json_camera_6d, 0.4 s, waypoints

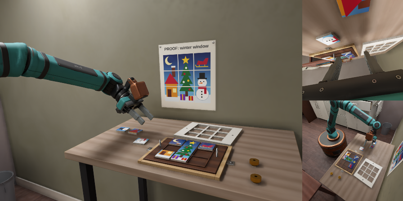R -21 76 879, 69 66 -28, 52 -20 83, 57. Camera 326, -6 -98 -20
{"arm": {"position": [-0.021, 0.076, 0.879], "rotation": [-0.494, 0.722, 0.485, 0.523, -0.200, 0.829], "gripper": 0.057}}

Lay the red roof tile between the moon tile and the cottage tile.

{"arm": {"position": [-0.085, 0.071, 0.945], "rotation": [-0.481, 0.719, 0.502, 0.553, -0.195, 0.810], "gripper": 0.057}}
